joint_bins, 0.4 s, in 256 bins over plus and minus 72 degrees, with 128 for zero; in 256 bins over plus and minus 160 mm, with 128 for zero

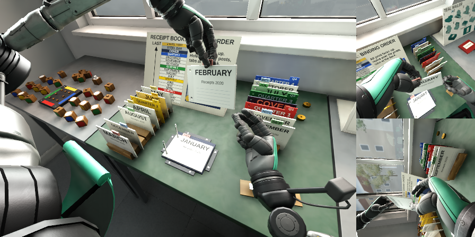R joints 71 29 -102 119 -49 -58 -129, 446 134 952, 28 85 44, 91 -9 -41, 20, tips 15 30 124, 24 64 125, 6 64 125, -10 40 66, -22 40 59. L joints 134 75 -105 106 109 -71 42, 498 252 1045, -23 -45 -86, -97 2 25, 0, tips 15 -40 124, 24 -53 125, 6 -54 125, -10 -43 56, -22 -42 50. Torso joints 190. Base. Head 38 36. Camera 152 54 1239, 52 50 -70, 60 -79 -12

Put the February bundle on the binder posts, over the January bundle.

129 118 130 115 121 128 128 39 128 130 128 128 127 128 128 126 128 128 128 128 128 128 128 128 128 128 128 128 128 128 0 128 128 128 128 128 128 128 128 128 128 128 128 128 128 128 128 128 128 128 128 128
